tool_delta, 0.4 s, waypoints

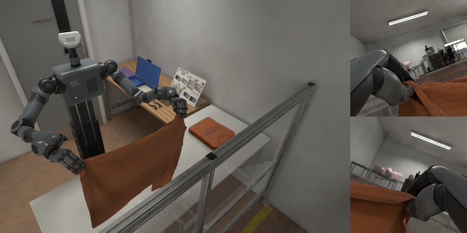R -384 772 652, 76 57 -32, 40 -79 -46, 0, tips 18 47 120, 24 58 125, 6 55 124, -13 51 121. L 43 771 1029, 16 55 -82, -40 79 45, 0, tips 16 -44 121, 24 -56 126, 6 -53 125, -13 -48 121. Base. Camera 2195, 1 60 80, 100 -2 0

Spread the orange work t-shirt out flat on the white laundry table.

R496512510t503521488i498479491m500490495r500500500 L496488509500501500500t505475487i498524489m500510495r500500500 B499500500
